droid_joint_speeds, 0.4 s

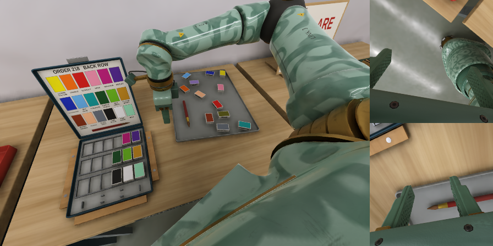R joints 113 47 -105 117 -116 97 -20, 451 -199 70, -1 0 -100, 85 -52 -1, 53. L joints 29 132 -17 131 148 -81 44, 324 403 193, 0 0 -100, 0 -100 0, 110. Torso joints 249. Base. Head -39 53. Camera 162 -47 435, 47 -38 -80, -63 -78 0

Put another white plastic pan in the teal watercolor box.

[0.11, 0.61, -0.14, -0.05, -0.06, 0.05, -0.49, 0.52, 0.00, 0.00, 0.00, 0.00, 0.00, 0.00, 0.00, 0.00, 0.000, 0.000, 0.000, 0.000, 0.00, 0.00]
